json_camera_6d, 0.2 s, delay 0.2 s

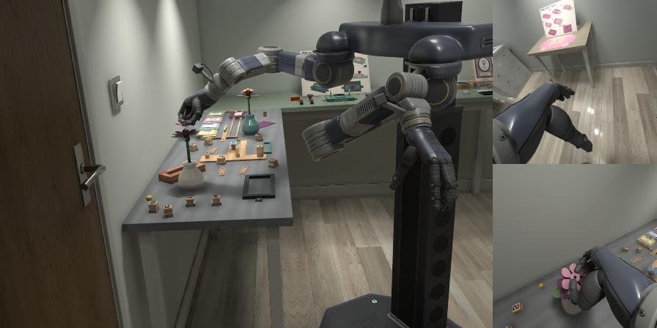R -202 -124 1582, -38 92 -4, -60 -21 77, 6, tips 18 32 107, 18 60 108, 6 45 63, -10 43 56, -22 42 51. L 349 62 1008, -21 96 21, -50 -29 82, 96, tips 15 12 123, 21 -106 124, 4 -106 125, -13 -107 122, -28 -104 102. Base. Camera 589, -6 -95 -32
{"right": {"position": [-0.202, -0.124, 1.582], "rotation": [-0.702, -0.315, -0.638, -0.603, -0.213, 0.769], "gripper": 0.006, "thumb": [0.018, 0.032, 0.107], "index": [0.018, 0.060, 0.108], "middle": [0.006, 0.045, 0.063], "ring": [-0.010, 0.043, 0.056], "little": [-0.022, 0.042, 0.051]}, "left": {"position": [0.349, 0.062, 1.008], "rotation": [-0.842, -0.072, -0.535, -0.496, -0.287, 0.820], "gripper": 0.096, "thumb": [0.015, 0.012, 0.123], "index": [0.021, -0.106, 0.124], "middle": [0.004, -0.106, 0.125], "ring": [-0.013, -0.107, 0.122], "little": [-0.028, -0.104, 0.102]}, "base": [0.000, 0.000, 0.000]}

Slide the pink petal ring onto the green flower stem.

{"right": {"position": [-0.200, -0.115, 1.586], "rotation": [-0.702, -0.315, -0.638, -0.603, -0.213, 0.769], "gripper": 0.000, "thumb": [0.018, 0.039, 0.103], "index": [0.019, 0.053, 0.104], "middle": [0.006, 0.045, 0.063], "ring": [-0.010, 0.043, 0.056], "little": [-0.022, 0.042, 0.051]}, "left": {"position": [0.349, 0.062, 1.008], "rotation": [-0.842, -0.072, -0.535, -0.496, -0.288, 0.819], "gripper": 0.096, "thumb": [0.015, 0.012, 0.123], "index": [0.021, -0.106, 0.124], "middle": [0.004, -0.106, 0.125], "ring": [-0.013, -0.107, 0.122], "little": [-0.028, -0.104, 0.102]}, "base": [0.000, 0.000, 0.000]}
